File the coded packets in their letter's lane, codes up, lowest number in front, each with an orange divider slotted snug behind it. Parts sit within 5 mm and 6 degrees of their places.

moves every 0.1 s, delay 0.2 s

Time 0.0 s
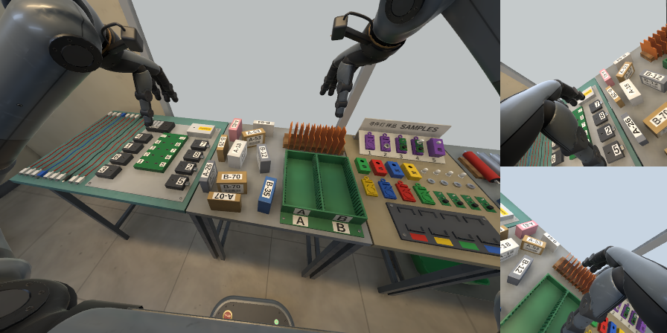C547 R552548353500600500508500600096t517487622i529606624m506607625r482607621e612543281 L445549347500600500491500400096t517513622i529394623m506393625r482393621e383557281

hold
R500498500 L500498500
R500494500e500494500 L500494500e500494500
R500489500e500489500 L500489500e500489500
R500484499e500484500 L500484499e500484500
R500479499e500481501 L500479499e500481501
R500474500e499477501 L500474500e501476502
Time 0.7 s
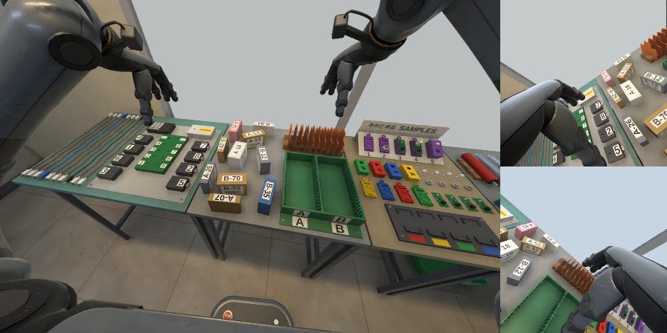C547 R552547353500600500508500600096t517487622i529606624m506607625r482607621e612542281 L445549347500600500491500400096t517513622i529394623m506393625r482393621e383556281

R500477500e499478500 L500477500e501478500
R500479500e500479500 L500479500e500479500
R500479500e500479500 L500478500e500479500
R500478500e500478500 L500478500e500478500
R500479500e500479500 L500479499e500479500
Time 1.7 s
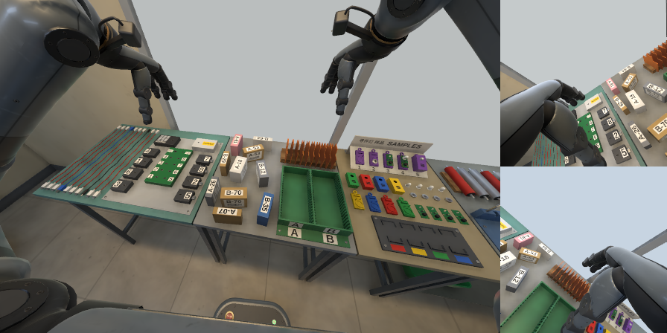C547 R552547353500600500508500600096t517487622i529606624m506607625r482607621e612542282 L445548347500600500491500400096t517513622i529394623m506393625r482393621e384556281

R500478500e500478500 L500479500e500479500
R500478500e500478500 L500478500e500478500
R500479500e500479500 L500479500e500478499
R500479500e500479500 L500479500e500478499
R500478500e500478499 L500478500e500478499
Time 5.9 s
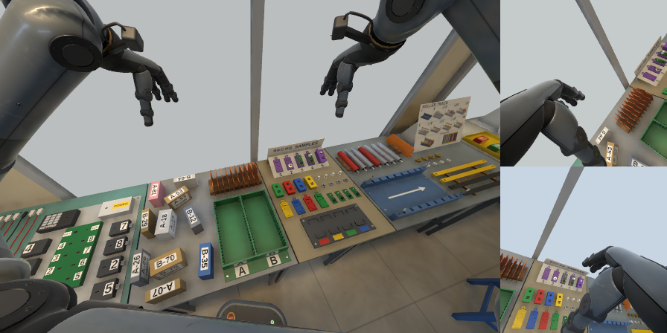C546 R551548353500600500508500600096t517487622i529606623m506607625r482607621e610542284 L445549347499600501491501400096t517513622i529394623m506393625r482393621e381556279

B499500569
B499500570
L500499497 B499500567
R501499497 B500500562
B500500553
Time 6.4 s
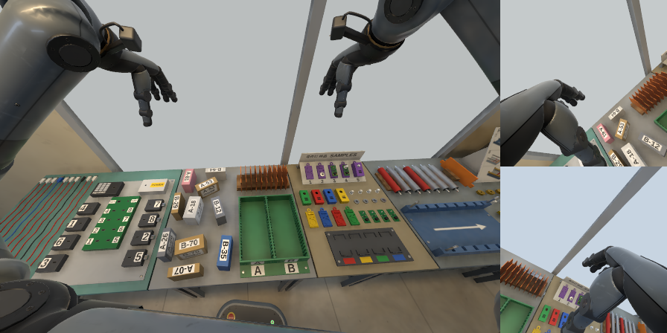C547 R551548353500600500508500600096t517487622i529606623m506607625r482607621e612542281 L445549347500600500491500400096t517513622i529394623m506393625r482393621e383557280

B499500539
R502501501 L502501502 B499500523
hold
R504499498 L504498499
hold
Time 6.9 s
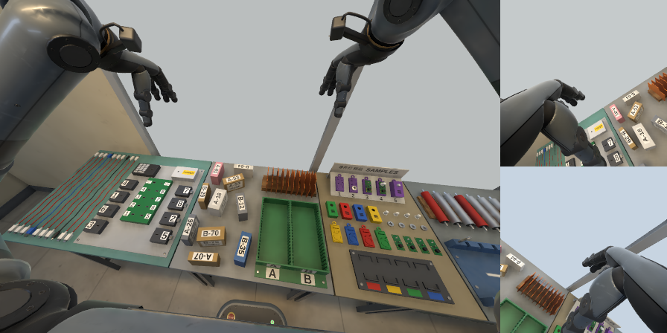C547 R551548353500600500508500600096t517487622i529606623m506607625r482607621e613542281 L445550347500600500491500400096t517513622i529394623m506393625r482393621e384557280

hold
hold
hold
hold
L500500499
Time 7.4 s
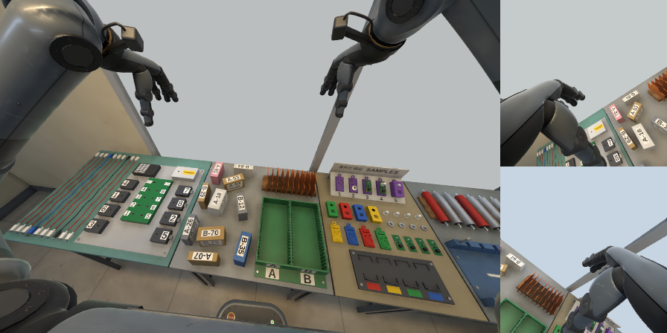C547 R552548353500600500508500600096t517487622i529606623m506607625r482607621e612542281 L445549347500600500491500400096t517513622i529394623m506393625r482393621e383556281

hold
hold
hold
Lr500504501
Lr502523500
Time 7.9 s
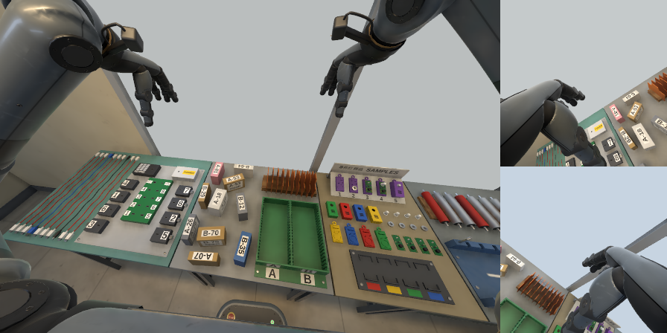C547 R552548353500600500508500600096t517487622i529606623m506607625r482607621e612542281 L445549347500600501491501400096t517513622i529394623m506393625r482393621e383557281

Lr505557482
Lr505561457
Lr503542450
hold
hold
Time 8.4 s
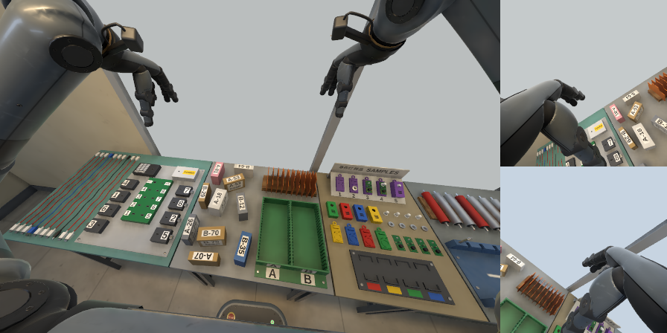C547 R552548353500600500508500600096t517487622i529606623m506607625r482607621e612542281 L445549347500600501491500400096t517513622i529394623m506393625r487455594e383557281

Lr500501494
Lr500499495
Rr500497501
Rr502477499
Rr505443481
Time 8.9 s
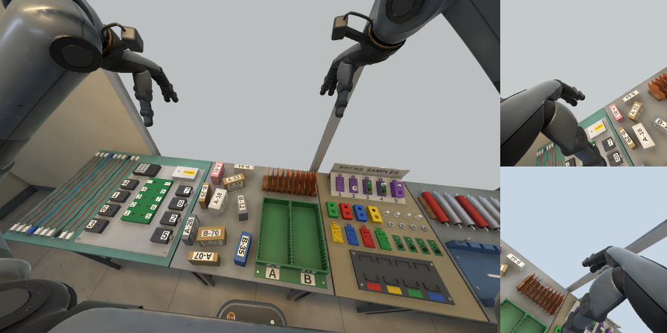C547 R552548353500600500508500600096t517487622i529606623m506607625r482606621e612542281 L445549347500600501491500400096t517513622i529394623m506393625r487460567e383557281

Rr505439456
Rr503458450
hold
hold
Rr500500494
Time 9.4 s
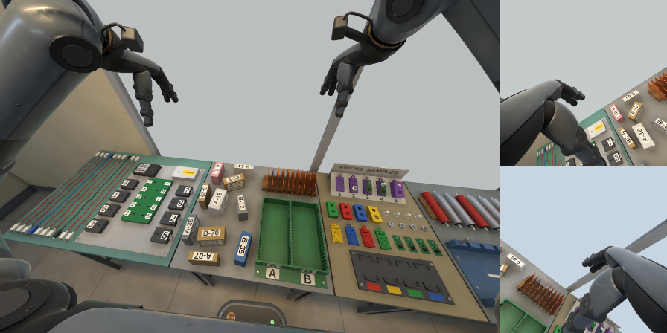C547 R552548353500600500508500600096t517487622i529606623m506607625r487540577e612542281 L445549347500600500491500400096t517513622i529394623m506393625r487459566e383557281

Rr500501496
R499500499500500501500
R496501499499500504500
R492501498498500508500
R487501496497500512500e501503499
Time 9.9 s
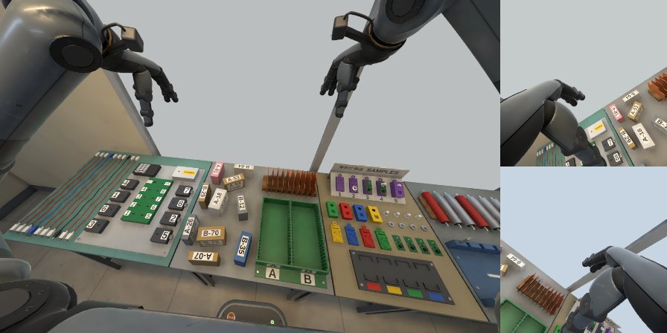C547 R551548353499600500508500600096t517487622i529606623m506607625r487540567e612543281 L445549347500600500491500400096t517513622i529394623m506393625r487459566e383557281

R484500495496501515500e502504498
R481498494495502519500e502505498
R479495492493502523500e502507498
R477491491491503527500e503510497
R476486490489504530500e503509496
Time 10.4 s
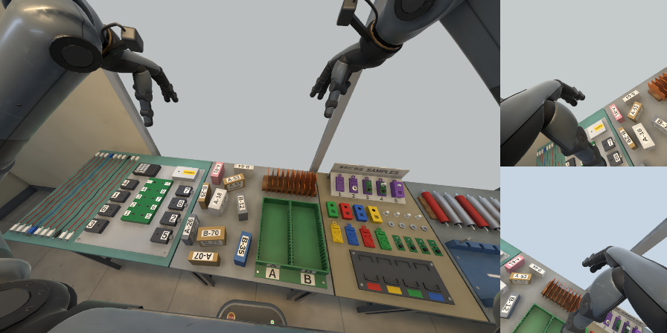C547 R542548350471595492508510599096t517487622i529606623m506607625r487540567e613546280 L445549347500600500491500400096t517513622i529394623m506393625r487459566e383557281

R478480490486505533500e502510497
R481474491483506536500e503512497
R484467493480507539500e503512496
R487463496476508542500e502514497
R486464503470509544500e500516499
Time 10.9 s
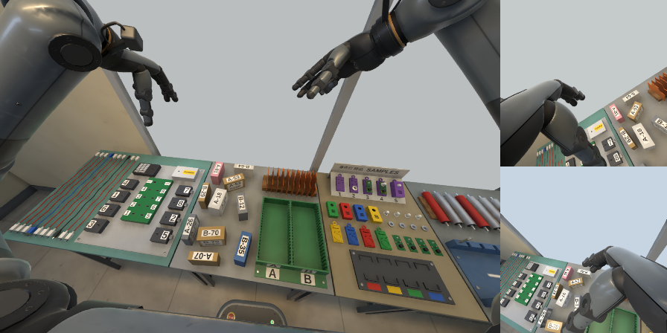C547 R527533344417549476500544590096t517487622i529606623m506607625r487540567e615551278 L445549347500600500491500400096t517513622i529394623m506393625r487459566e383557281

R484468512461509546500e496520503
R486475522453508547500e493522506
R493484534447507548500e491524507
R502494545441507548500e491526505
R511508554436506546500e490526504
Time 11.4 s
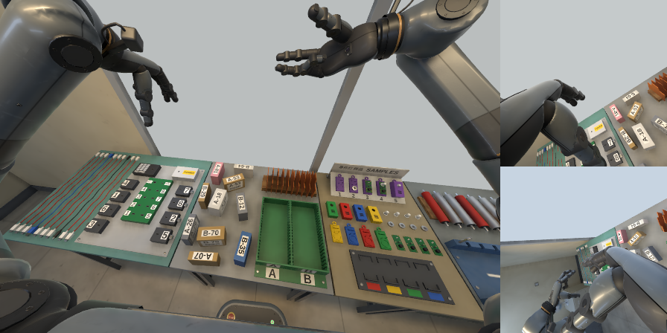C547 R520514350408463487461579547096t517487622i529606623m506607625r487540567e612562280 L445549347500600501491501400096t517513622i529394623m506393625r487459566e383557281

R515526561434504545500e488527504
R513543567434505545500e485526506
R505560568437508541500e482525508
R495576563440510535500e479523510
R485590550442510530500e477522510
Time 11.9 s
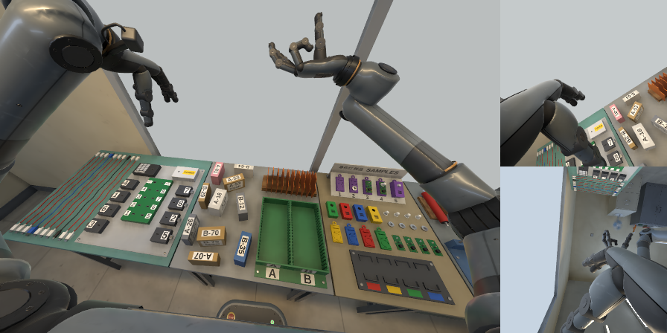C547 R528525386463439570407528475096t517487622i529606623m506607625r487540567e605575284 L445549347500600501491501400096t517513622i529394623m506393625r487459566e383557281

R476602534442509525500
R469608517443507520500
R469599504451508511500e476514509
R475581499463507498500e476510510
R482562498474504486500e477504512
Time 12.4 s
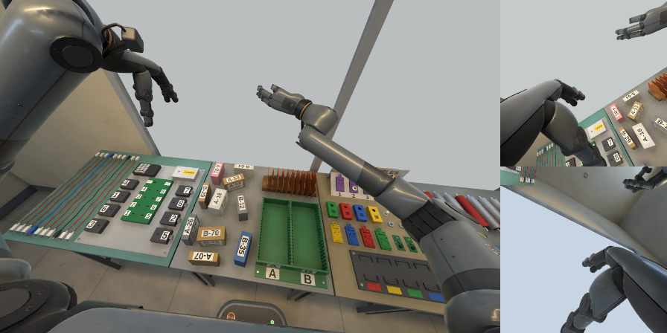C547 R517585407490535593408462504096t517487622i529606623m506607625r487540567e592585288 L445549347500600501491500400096t517513622i529394623m506393625r487459566e383557281

R490548497480500482500e480499512
R499547493480499484500e483499509
R510549489478499489500e488501505
R517549486477499494500e493502502
R519543484479499497500e496503500
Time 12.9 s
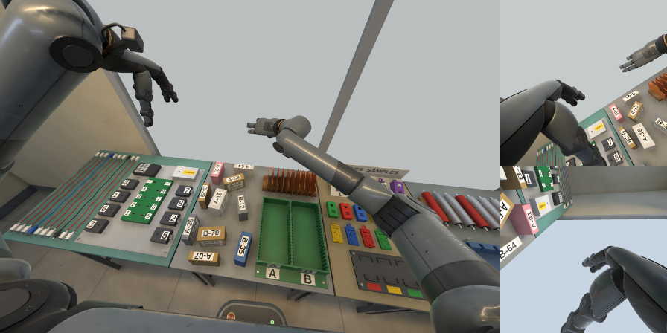C547 R514617404506571570402492517096t517487622i529606623m506607625r487540567e582587293 L445549347500600501491501400096t517513622i529394623m506393625r487459566e383557280

R515536483481499499500e497503499
R510528483484499500500e498503499
R507520485488499501500e498503500
R505514489491499501500
R503509493494499501500
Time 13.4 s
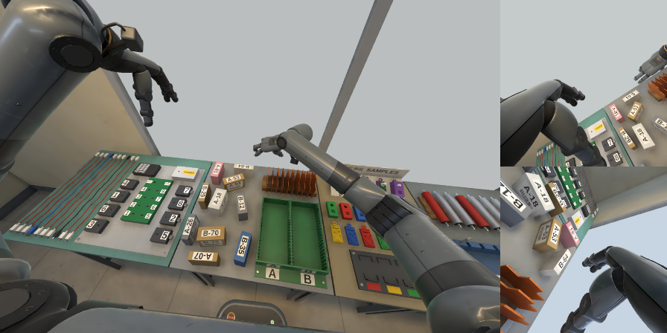C547 R521635394506590544401500515096t517487622i529606623m506607625r487540567e581588293 L445549347500600500491500400096t517513622i529394623m506393625r487459566e383556281

R502505496
R501501499499500500500
hold
hold
hold
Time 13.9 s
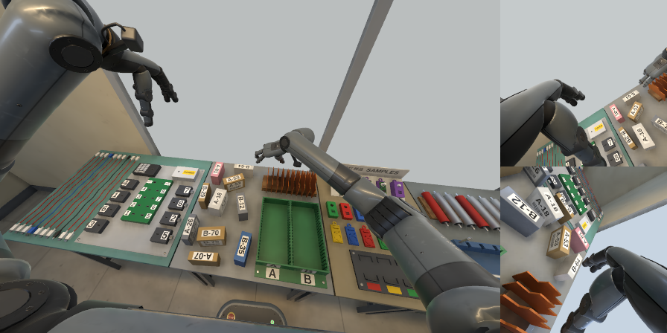C547 R522638392505592539401500514096t517487622i529606623m506607625r487540567e580588293 L445549347500600500491500400096t517513622i529394623m506393625r487459566e383556281

R500506499504500499500t500504501i500496501m500496500 L504514504500509500500t500496501i500504501m500504500e495502491
R500513498507500499500t500510502i499491501m500490500 L507528507500519500500t500490502i499509501m500510500e493508486
R500520498508500499500t500511502i499489501m500488500 L507537503500523500500t500489502i499511501m500512500e493519483
R500521499507499499500t500511501i499488500m500488500 L506540498500525499500t500489501i499512500m500512500e497527485
R499514499504499499500t500511500i499488500m500488500 L506539495500526499500t500489500i499512500m500512500
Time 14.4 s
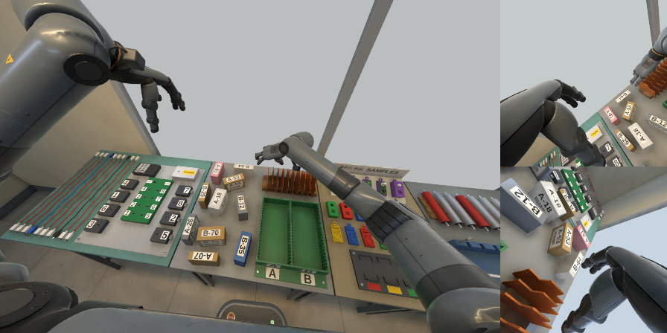C547 R522644392507588547401500514083t517497624i528596625m506597625r487540567e581592290 L448562348500600500464500407083t517503624i528404625m506403625r487459566e381560276

R500505499t500510500i499488500m500488500 L505537493500526500500t500490500i499512500m500512500
Rt500510500i499488500m500488500 L505534491500526500500t500490500i499512500m500512500
Rt500511500i499488500m500488500 L504533490500526500500t500489500i499505500m500511500
Rt500510500i499488500m500488500 L504531489500526500500t500491500i500505500m500505500
Rt500509500i499488500m500488500 L504530488500526500500t500502500i500501500m500501500
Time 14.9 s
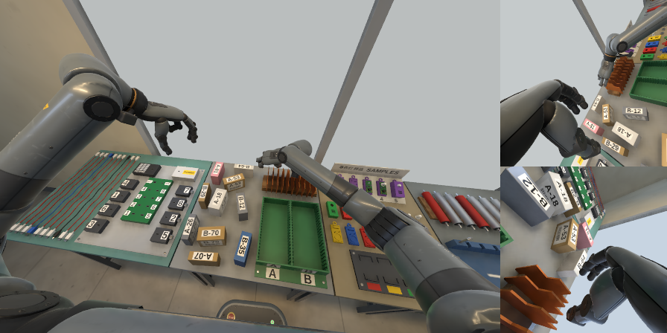C547 R522647392507587549401500514053t517510624i526579625m506581625r487540567e581594289 L450579345500600500427500431054t517490624i527420625m506419625r487459566e381574269

Rt500509500i499488500m500488500 L503529488500526500500t500493499i499508499m500505499r500500499
Rt500510500m500488500 L503528487500526500500t500500499i500502500m500502500r500500501
Rt500511500i499494500m500495500 L503528486499526500500t500494499i500503499m500503499r500501500
Ri500498500m500498500 L503526487499526500500t499500500i500498500m500499500r500500501
Rt500509497i499493498m500495498r500500499 L502526486500526500500
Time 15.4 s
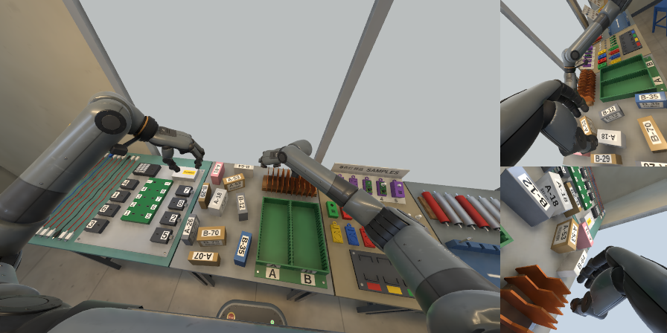C547 R522646392507587549401500514022t517525624i525564625m506563625r487540567e581594289 L452595338500600500403500475043t517484623i526424624m506424624r487460567e383582266

Rt500502500i500498500m500497500r500499500 L502526485500526500500
Rt500505499i500497499m500498499r500500499 L502525485500526500500
Rt501514496i500494498m500495498r500500498 L503524485500526500500t501500500
Rt499500500i500501500m500500501r500501500 L503525484500526500500
Rt500507498i500497499m500496499r500500499 L502525483500525500500
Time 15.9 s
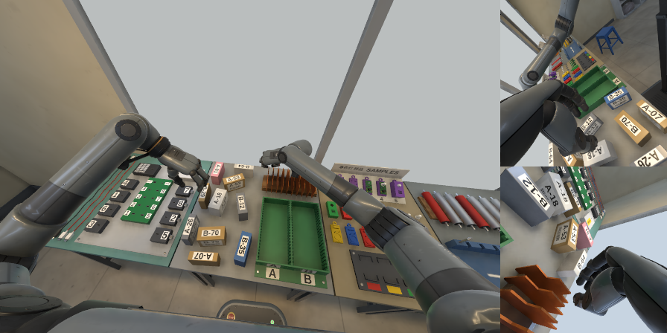C547 R522646392507587549401500514008t517535623i525558624m506560623r487540566e581594289 L454610330500600500403500524044t516484623i526423624m506423624r487460567e386586267

Rt499493503i500505502m500503502r500500502 L502525482500526500500
L502524482500526500500
Rr500500501 L502524482500526500500e500495506
Rt500498500 L502525481500526500500e498491507
Rm500501500 L502526480500525501500e498490507
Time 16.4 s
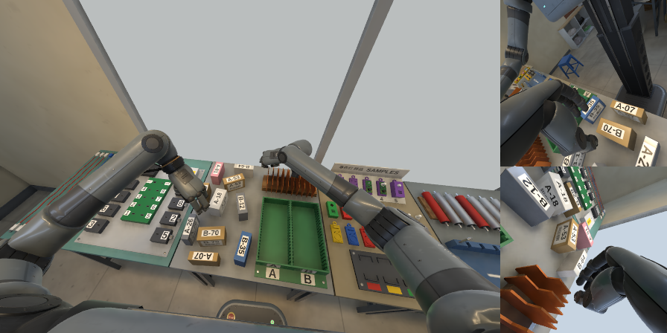C547 R522647392507587549401500514011t516533624i525561625m506561625r487540567e581594289 L455624320500600500426500568044t517484623i526423624m506423624r487460567e388588269

L502526478500525500500e499492507
L502526477500526500500e499492507
L502528476500526500500e502498506
L501530475500526500500e502499506
L502531473500525500500e503500506
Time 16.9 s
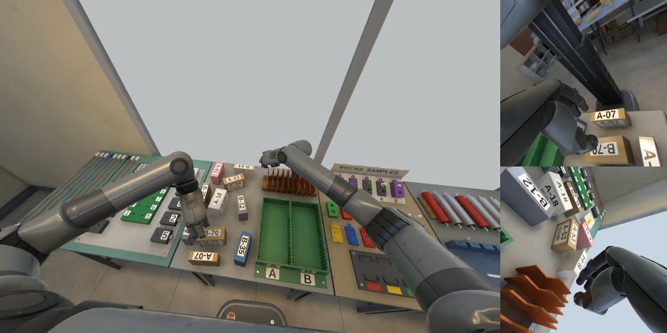C547 R522647392507587549401500514012t517533623i525561625m506562625r487540567e581594289 L456641307500600500472500596044t517484623i526423624m506423624r487460567e387584273

L501532474500523500500e505506503
L501530478500519500500
L501518487500511500500
hold
hold
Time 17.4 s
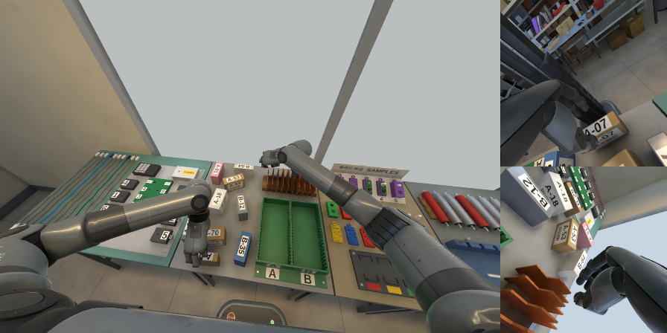C547 R522647392507587549401500514012t517533623i525561625m506562625r487540567e581594289 L456654296499600500505500600044t517484623i526423624m506423624r487460567e390587274

hold
hold
L501516500501501499500
L503530500
L503531499501501499500
L501525500
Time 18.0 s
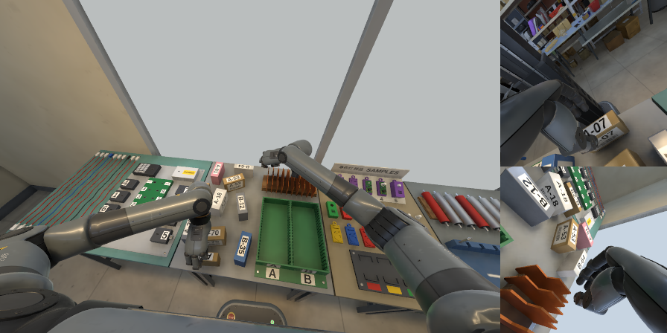C547 R522647392507587549401500514012t517533623i525561625m506562625r487540567e581594289 L457659296500600500506500600044t517484623i526423624m506423624r487460567e391590274

L500514500
L500505500
hold
hold
hold
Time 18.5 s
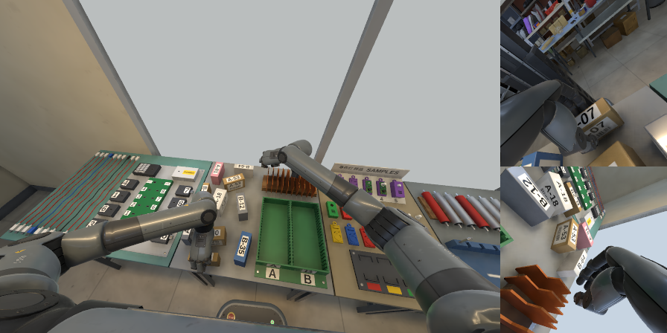C547 R522647392507587549401500514012t517533623i525561625m506562625r487540567e581594289 L457668297501600501506499600044t517484623i526423624m506423624r487460567e393593274

hold
R498507498501500500500 Lt500495500i500504500m500504500
R496514496 L501501500
R496516496501500501500 Li500504500m500504500
R497516498 L500501500t500496500i500504500m500504500
R499517499 Lt500496500i500504500m500504500
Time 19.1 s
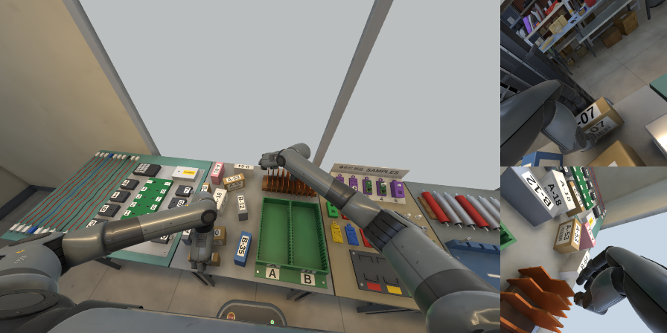C547 R521651391506586550401499514012t517533623i525561625m506562625r487540567e580596287 L458668297501600501506499600036t517479624i526427624m506427624r487460567e393593274

R500514499 L500501500i500504500m500504500
R500509499 Lt500496500i500504500m500504500
L500499499t500496500i500504500m500504500
Lt499500500i500499500m500499500
L500499500t500495499i500501500m500501500r500500499
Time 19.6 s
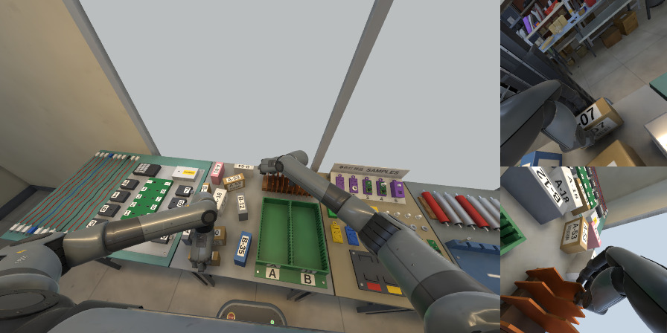C547 R521657391506586550401499514012t517533623i525561625m506562625r487540567e578597287 L458668296501600501506499600028t517476624i525432624m506432624r487460567e393593273

L500498500t501490497i500503499m500503498r500500497
L500494500t501487497i500506499m500506498
L500477500m500506498r500500497
L501459501500498500500i499507498m500507498r500500497
L504453505500489500500r500500497
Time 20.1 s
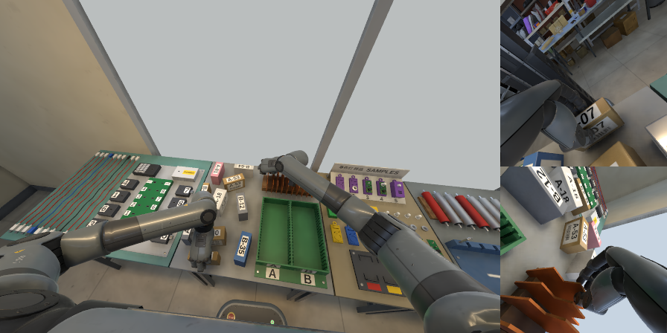C547 R521657391506586550401499514012t517533623i525561625m506562625r487540567e578597287 L457664296501600501506499600025t517473623i525431625m506432624r487459564e392591274

L507458509500479500500r500500497
L511467514499473500500r500500497
L515474517499472500500
L518481519499472500500r500499497
L519485518500472500500
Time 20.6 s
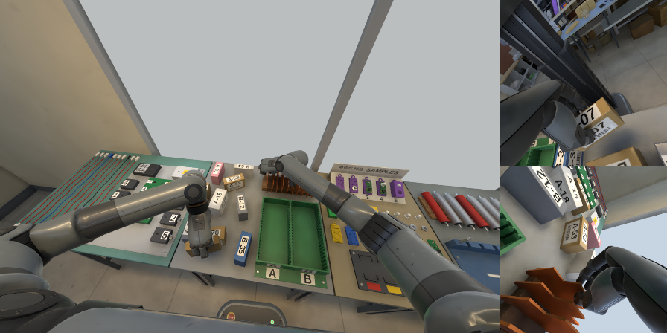C547 R521657391506586550401499514012t517533623i525561625m506562625r487540567e578597287 L462643302500600501469499595025t517474623i525432624m506432624r487459560e388585274

L520487516500472500500
L521490515500473500500r500499499
L521492514500473500500
L522493512500473500500
L522494511500473500500
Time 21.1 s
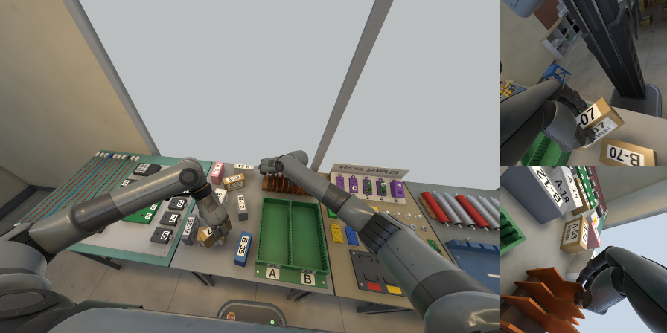C547 R521657391506586550401499514012t517533623i525561625m506562625r487540567e578597287 L474636312499600500422499562025t517474623i525432624m506432624r487458557e389586274

L523496509501473500500
L523497507501472500500
L524498505500472499500
L524499504500473499500
L525500502501473500500
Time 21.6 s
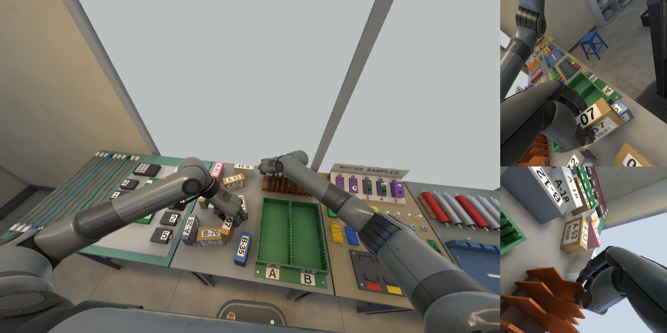C547 R521657391506586550401499514012t517533623i525561625m506562625r487540567e578597287 L486634316499600500402499520025t517474623i525432624m506432624r487458557e391590272

L525501500501473500500
L525502497500472500500
L525503495500473500500e522529488
L525503493501473501500
L525504491501472501500t502488497r500499499
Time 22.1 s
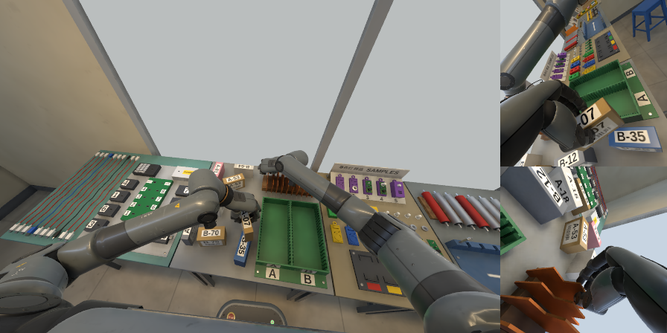C547 R521657391506586550401499514012t517533623i525561625m506562625r487540567e578597287 L501635316500600499407500463025t517474623i525432624m506432624r487458557e398602268

L525505489501472500500
L525506487500472500500
L524507485500473500500
L524509483501473501500
L524510481501473501500
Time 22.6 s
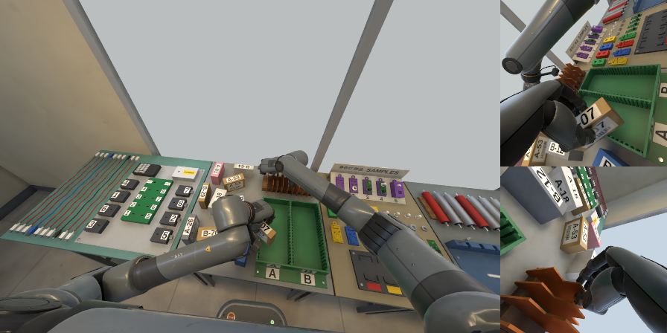C547 R521657391506586550401499514012t517533623i525561625m506562625r487540567e578597287 L514638309501600499438500421025t517474623i525432624m506433624r486457556e416617260

L523513478500473500500
L520517478500474500500
L513526481501478500500
L505531487501484500500
L500521494500492500500
